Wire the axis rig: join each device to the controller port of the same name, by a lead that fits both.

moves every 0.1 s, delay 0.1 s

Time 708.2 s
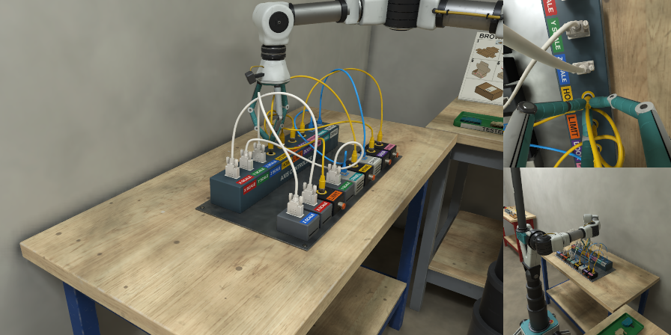C524 R516598526500600500471500596003t500492698i509505698m494504698e601521555

R501519499t500515495i480489492m517490493
R501518499m517490493
Rt500517493i477488490m520488491
Ri477487490
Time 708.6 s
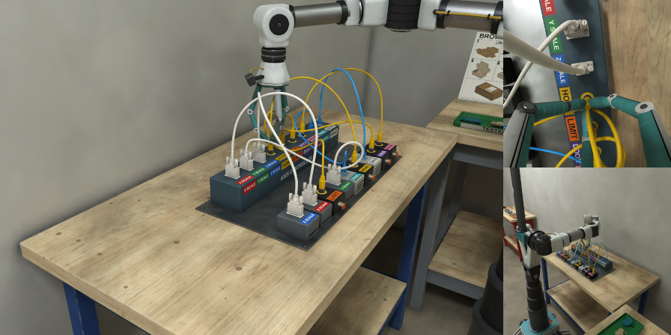C524 R516600526499600500471500596002t500493698i508504698m495503697e600522555

hold
Rt500519493i475486489m523486490
Rt500520491i473485487m525485488
Rt500521491i472484487m526485488
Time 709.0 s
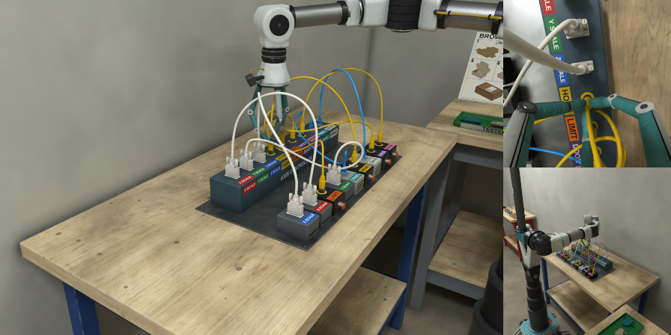C524 R516600526499600500471500596002t500493698i508504697m494504696e600522555

hold
Rt500522491i471483486m527484487
R501513498t500517493i476486489m522487490
R500509498t500502498i492496497m506496498
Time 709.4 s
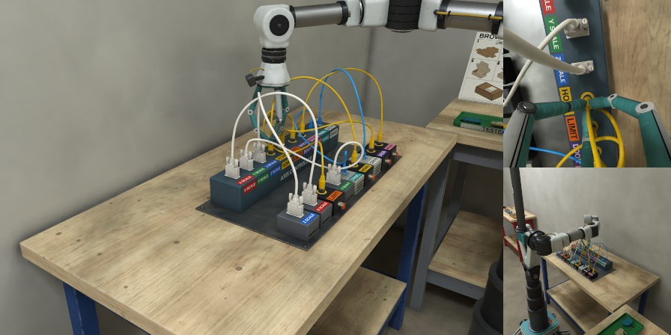C524 R516600526499600500471500596002t500494697i508504697m495504696e600522555

R500505498t500488501i507504501m490505502
R500503498t500484502i511507503m486508503
R501501498t500485503i513508504m484510505
Rt500494501i507504502
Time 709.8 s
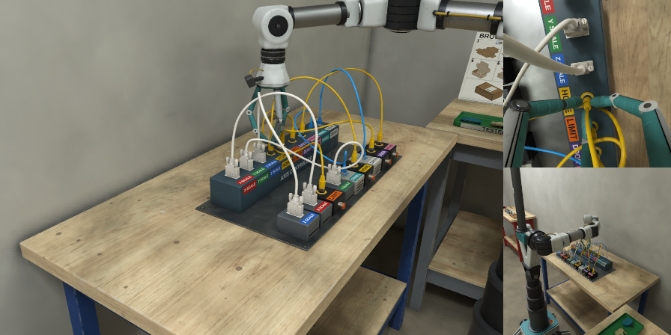C524 R516600526500600500471500596018t500482698i514508698m489506696e600522555

R502495499t500499500i501501500m498501501
R502494499t500501500
R501492499t500501500m502499499
R501490499
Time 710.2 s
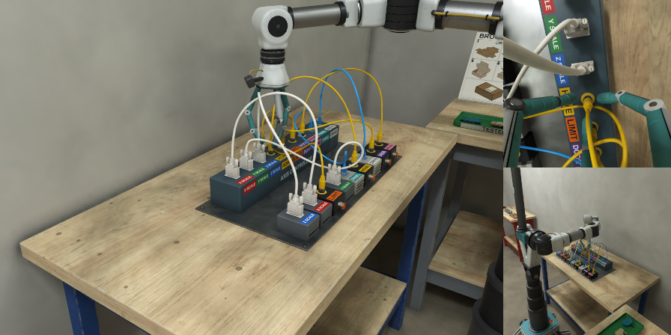C524 R516600526500600500471500596034t500477700i520512700m479512700e601522555

R501491498
R501493498
hold
hold
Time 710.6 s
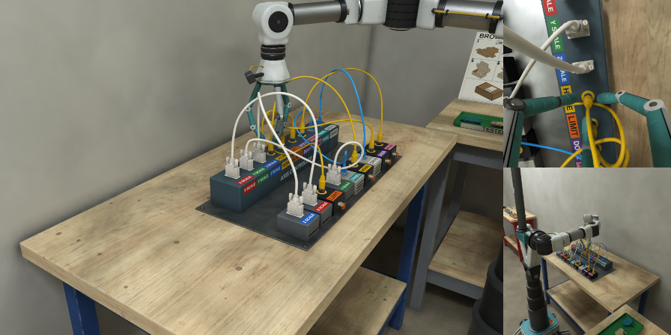C524 R516598526500600500471500596033t500477700i520512700m480511699e601520556

hold
R500495499t500499500i501500500m499501500
R500489499t500493500i506503500m494503500
R500480499t500488500i511506500m490506500
R501473498t500485500i514508500m486508500
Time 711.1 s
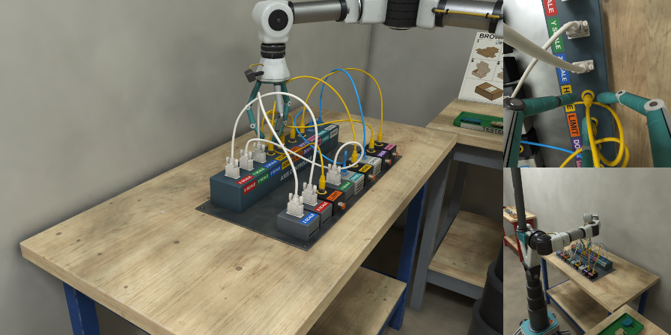C524 R516597526500600500471500596037t500475700i522512700m478512699e601520556

R501468498t500484500i514508500m485509500
R501466498t500484500i514508500m485508500
R500465498500501500500m490506500
R501465498500503500500m493504500
